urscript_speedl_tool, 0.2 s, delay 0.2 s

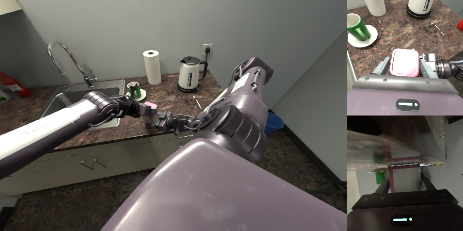R -130 543 424, -86 33 38, -41 0 -91, 73. L -136 443 423, 29 71 65, 91 0 -40, 81. Camera 581, 0 77 64, 100 0 0

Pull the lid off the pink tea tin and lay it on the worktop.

speedl(in_tool([-0.005, -0.001, 0.000, 0.00, 0.00, 0.00]), a=5) # right
rq_move(108) # right
speedl(in_tool([0.015, 0.001, -0.016, 0.00, 0.00, 0.00]), a=5) # left
rq_move(91) # left
